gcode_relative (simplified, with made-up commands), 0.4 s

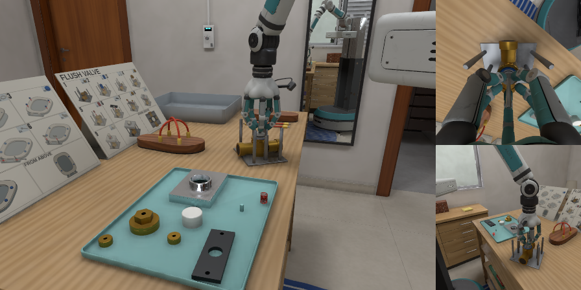R 611 -50 104, 0 0 -100, -23 97 0, 25, tips 0 -20 147, 21 -7 147, 12 17 146, -13 17 146, -19 -6 147. Base. Camera -31 593 372, 75 -56 -35, -60 -80 -1

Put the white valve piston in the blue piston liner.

G91 G1 X0.2 Y-0.1 Z7.4 A0.0 B0.0 C0.0 S11.7
M100 (thumb) 0.0 5.9 0.1
M100 (index) -5.5 0.9 0.2
M100 (middle) -3.4 -4.1 0.2
M100 (ring) 3.2 -3.6 0.1
M100 (little) 5.2 2.0 0.2
